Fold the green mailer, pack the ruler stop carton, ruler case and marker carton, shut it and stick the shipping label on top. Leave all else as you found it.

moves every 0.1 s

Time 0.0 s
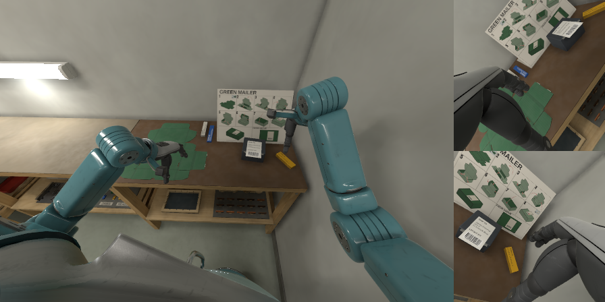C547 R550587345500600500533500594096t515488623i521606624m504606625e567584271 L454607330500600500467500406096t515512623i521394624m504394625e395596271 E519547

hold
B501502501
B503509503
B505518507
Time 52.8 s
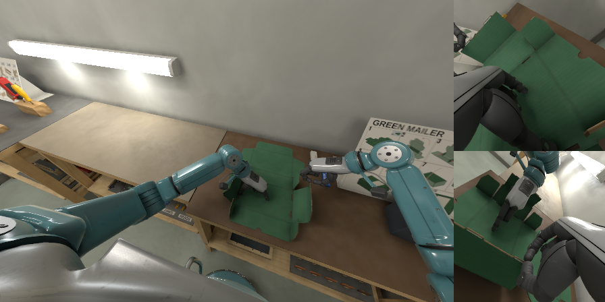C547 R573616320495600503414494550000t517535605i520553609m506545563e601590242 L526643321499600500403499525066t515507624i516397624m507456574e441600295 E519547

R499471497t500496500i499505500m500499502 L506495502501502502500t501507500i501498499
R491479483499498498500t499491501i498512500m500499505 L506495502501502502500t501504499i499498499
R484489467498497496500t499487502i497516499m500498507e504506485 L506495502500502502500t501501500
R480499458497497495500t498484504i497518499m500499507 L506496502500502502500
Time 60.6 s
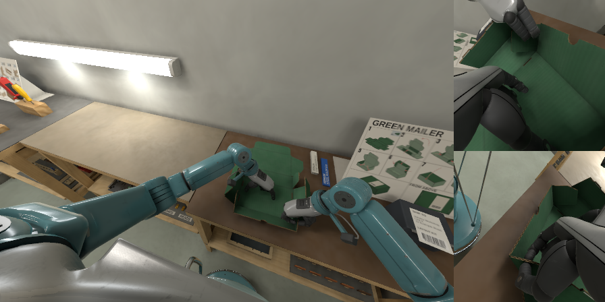C547 R557637293522597491410524536000t518533608i520552609m507545563e599599229 L533644323500600501405499530068t514509623i517396624m507456574e450598298 E519547

Rt500495499i499506500m500500501
R501501501t499491499i498513499m500499506
Rt498486498i498517499 Lt501499500i501514503
Rt497485501i497519499m500500506
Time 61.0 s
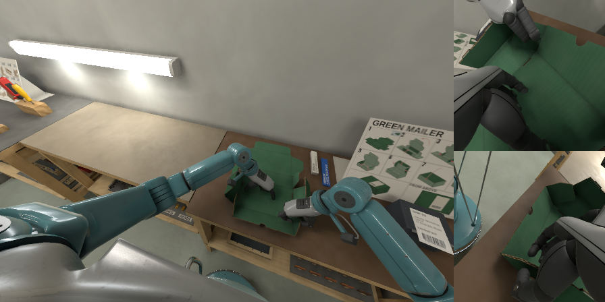C547 R557637293522597491410524536018t517522607i518566608m507544568e599599229 L533644323500600501405499531068t514509623i516396624m507456574e450598298 E519547

Rt498491501i498515499m500500506
Rm500500505
Rt500500499m500500504 Lt501498500i500514503
Ri500501500
Lt502498500
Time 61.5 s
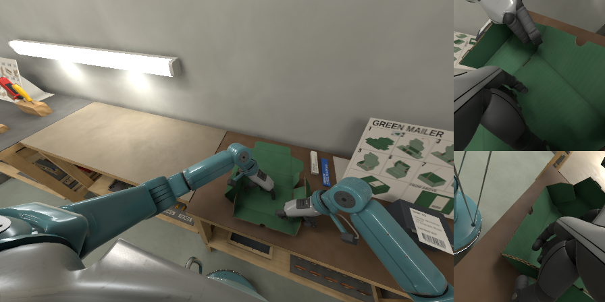C547 R557637293522597491410524536030t516516607i516578607m507544574e599599229 L533644323500600501405499531068t514509623i516397624m507456574e450598298 E519547

R501497500
R502492498
R502483496
R502474495e504496502 Lt503499501
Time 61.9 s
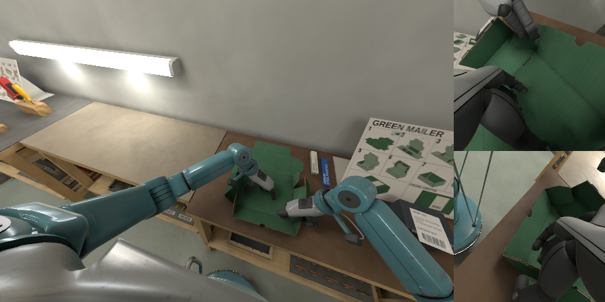C547 R558633291522597491410524536030t516516607i516578607m507544574e600598229 L533644323500600501405499531067t515509622i515397624m507456574e450598298 E519547

R503466502e503494511
R504462511500500501500
R507466523 Li501513503
R511473532500500501500
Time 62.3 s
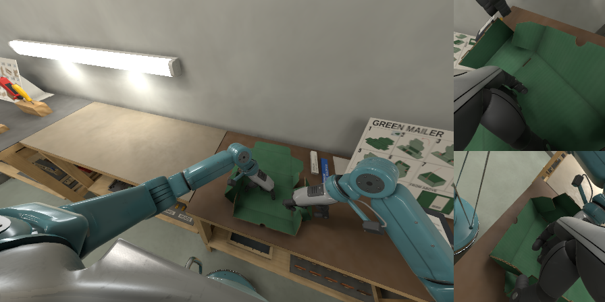C547 R559618295522597492410523537030t516516607i516578607m507544574e601594236 L533644323500600501405499532067t515509623i515397624m507456574e450598298 E519547

R515482538500500501500
R516489541500500501500
R516496543501500502500
R516501544
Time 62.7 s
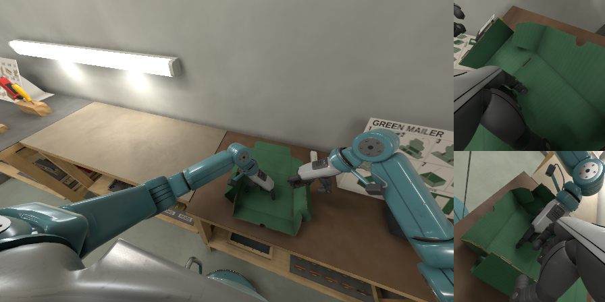C547 R566612312519598492409521537030t516516607i516578607m507544574e600587249 L533644323500600501405499532067t516509623i515397624m507456574e450598298 E519547

R515507543501500501500
R514512543
R514519540501500500500
R514525537502500501500
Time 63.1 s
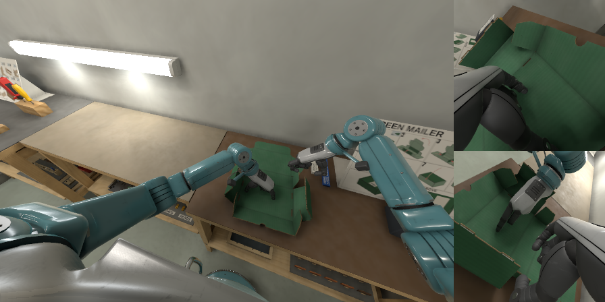C547 R572616329518598492409520537030t516516607i516578607m507544574e595580260 L533644323500600501405499532067t516508623i515397624m507456574e450598298 E519547

R513532531
R510536525
R506532515501500500500
R503523507
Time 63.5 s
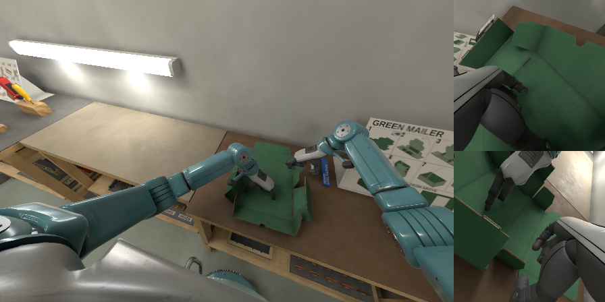C547 R576629339516598493409518537030t516516607i516578607m507544574e588576267 L533644323500600501405499532067t516508623i515397624m507456574e450598298 E519547

R502513503
hold
Lt502499500
hold
hold
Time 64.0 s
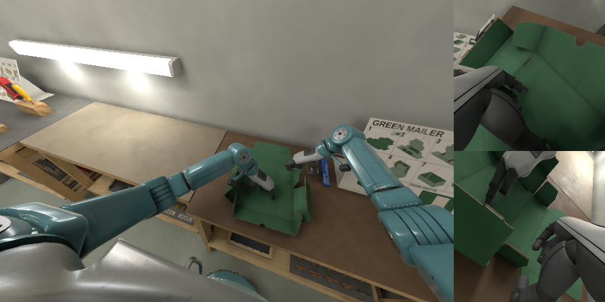C547 R576632340516598494409518537030t516516607i516578607m507544574e587577268 L533644323500600501405499531067t516508623i515397624m507456574e450598298 E519547

hold
hold
hold
hold
hold
Lt502499500
hold
hold
hold
Lt502499500
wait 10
Lt501499500
hold
hold
hold
R500501500 Lt502499500
R499501498 L494516497 B502500500
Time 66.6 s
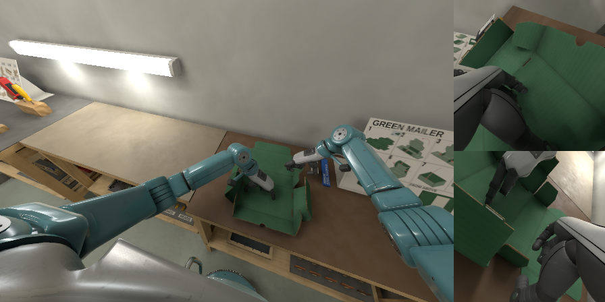C547 R576632340516598494409518537030t516516607i516578607m507544574e587577267 L533644323500600501405499531067t516509622i515397624m507456574e450598298 E519547

R499501495 L493516493 B506500500
R498501493 L492516491 B509500500
R497502492 L492516490 B511500500
R498502492 L492516490t502499500 B510500500
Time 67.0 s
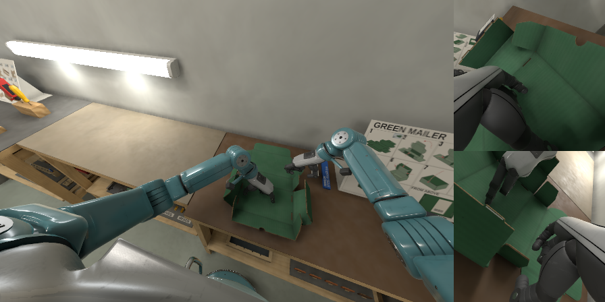C547 R575632336517598494409518537030t516516607i516578607m507544574e589580263 L531644319500600501405500532067t517509622i516397624m507456574e447599296 E519547

R499501494 L493516493 B508500500
R499501497 L494516496
hold
hold
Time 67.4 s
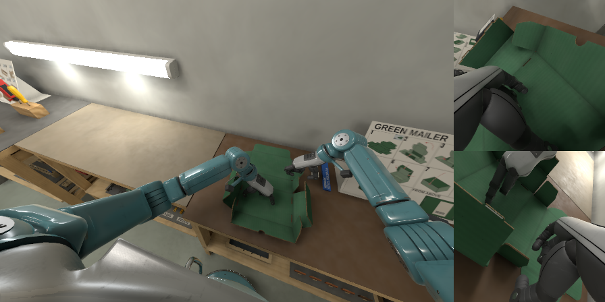C547 R574632335516598494409518537030t516516607i516578607m507544574e590582262 L531644318500600501405500532067t517509622i516397624m507456574e446600296 E519547

hold
hold
L501501501500500500500
hold
L500502501t500500501
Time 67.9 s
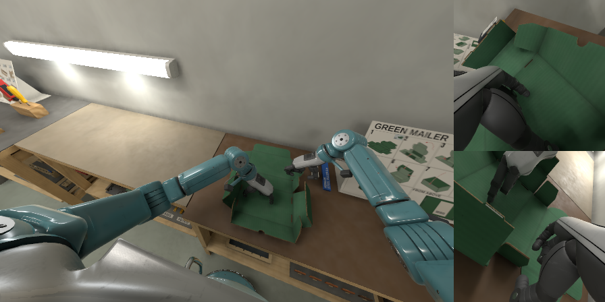C547 R574632334516598493409518537030t516516607i516578607m507544574e590582262 L531643318502600500405502532062t518508622i516406627m507456574e446600295 E519547

L498505500501500504500t498503501
L496511500501500506500t498504501i500503501
L494518500501499508500t498503500i500503500
L493519500i500503500
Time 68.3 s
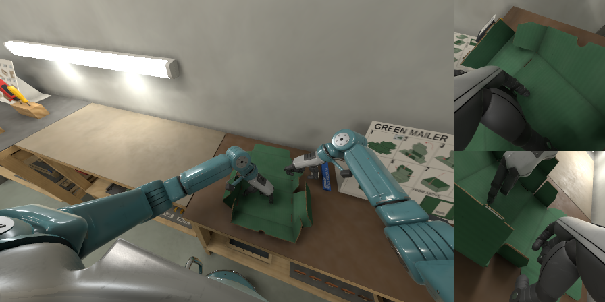C547 R574632335517598494409518537030t516516607i516578607m507544574e590582262 L531644318500600501405499531067t516512623i516404626m507456574e447600296 E519547

Li499503500
Li500504501
Li500505501
Li500506501
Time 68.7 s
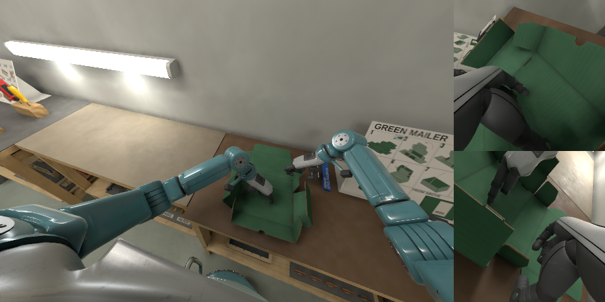C547 R574632335516598494409518537030t516516607i516578607m507544574e590582262 L531644318501600501405501531069t515512623i515401625m507456574e446600296 E519547

hold
hold
R502515505500498500500t500501499i500499500
R502528508500496500500t501505499i501495500 Li501507502
R501529506500496501500
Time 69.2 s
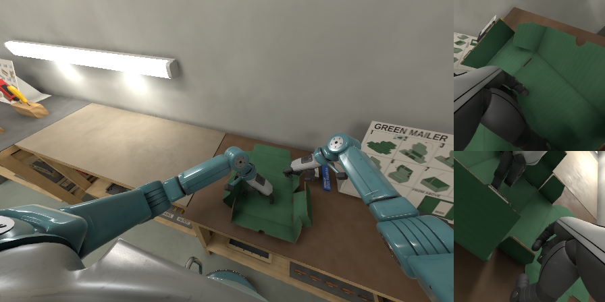C547 R575639336516598494407518534026t516518606i516576607m507544574e587581264 L531644318501600501405501531069t515512623i515402626m507456574e446600296 E519547

R500524503t501505500i501495500 Li501508502
R499518502500500500500i500495500
R498513501t500502500i500495500
R498509501t500502500i500495500
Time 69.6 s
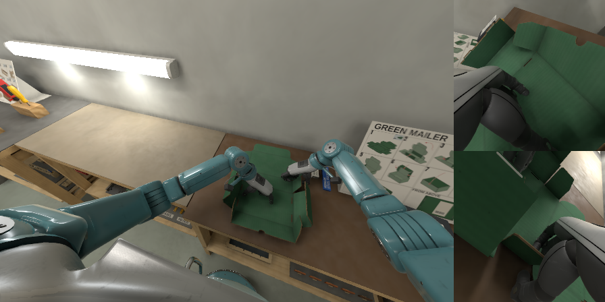C547 R574646337516599494407517533019t517522606i517570607m507544574e584581267 L531644318501600501405501531068t516512623i516402626m507456574e446600296 E519547

R499504502i500495500 Li500507501
Rt500503500i500495500 Lt499499500
R499501502t501503500i501495500
R498500503t501504500i501495500 Lt499499499
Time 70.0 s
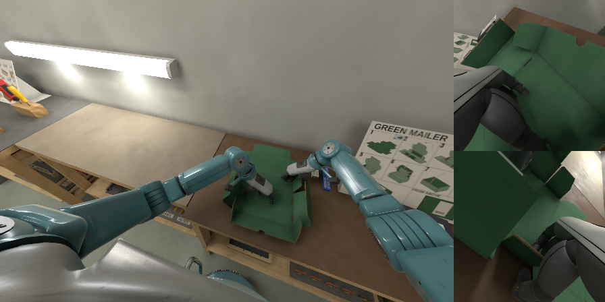C547 R573646337516598494407517533013t517525606i518564607m507544574e583581267 L531644318501600501405501531068t515512623i515402626m507456574e446600296 E519547

Rt501504500i501495500
Rt500504500i500495500 Lt500499500
Rt500504500i500495500 Lt501499501
R501500501t500504500i500495500 Lt501500501
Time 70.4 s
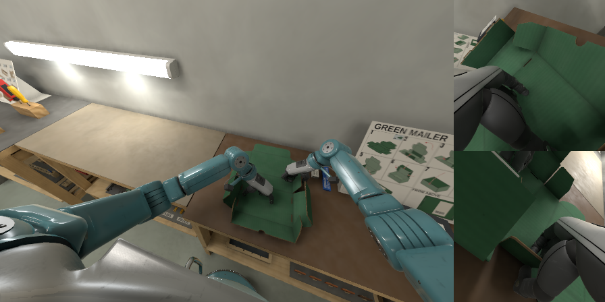C547 R573646338516598494407517533006t517530606i518558608m507544574e583581267 L531644318501600500405501531067t515511623i515402626m507456574e446600296 E519547

Rt500504500i500495500 Li501508502
R501500501t500504500i500495500 Lt500501500
Rt500504500i500495500
Rt500504500
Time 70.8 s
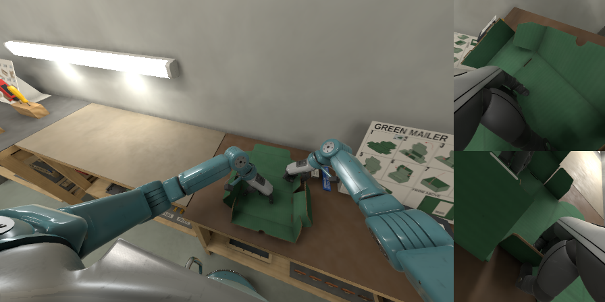C547 R573645337516599494407517533000t517534607i519553608m507544574e583581267 L531644318501600501405501531067t515512623i516402626m507456574e446600296 E519547

R500500501t500504500i500499500
R500499500t501504497i501496497m500500499 Li500507501
R500497499t501508494i502490493m500500497 Lt500501499
R500494497t502512492i503486490 Li500506501
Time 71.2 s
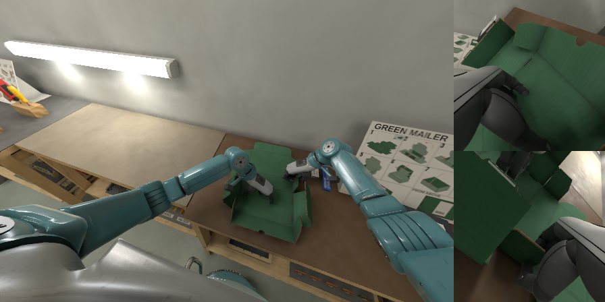C547 R572644337516599495407517533000t518537606i520552608m507544572e584581266 L531644318501600500405501531068t515512623i516402626m507456574e446600296 E519547

R500492495m500500497
R501491493t501512494i502486491m500500497 Lt501500500
R499489492500500500500m500500497 Lt501499501
R498489489501500498500t501512493i503486490m500500497 Lt501498501
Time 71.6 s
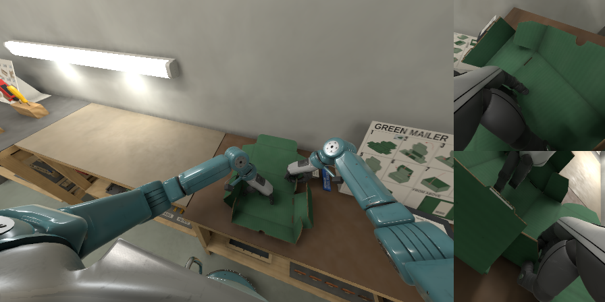C547 R572640334517598495407518533000t518538606i519551609m507544569e587584262 L531644318501600500405501532069t515512623i516400625m507456574e446600296 E519547

R496490488504500495500m500500497 Lt502497501
R496492486508500493500 Li500509502
R496494484511500491500m500500497
R495496483512501491500 Lt501498500i499510502
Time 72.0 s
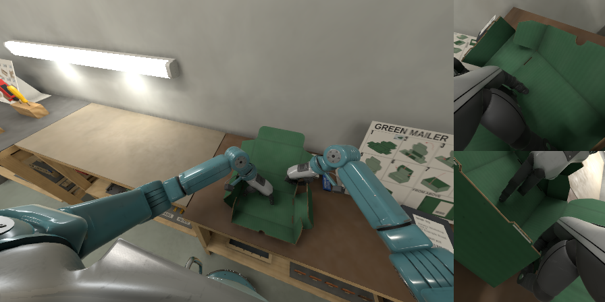C547 R570636329529595509410524536000t518537606i519551609m507544565e592590252 L531644318501600500405500532068t515510623i516399625m507456574e446600296 E519547

R495499482512501491500m500500497 Lt502497500
R494501482513501492500 Li498511502
R494503482513501492500
R494506482512501494500 Li497512502
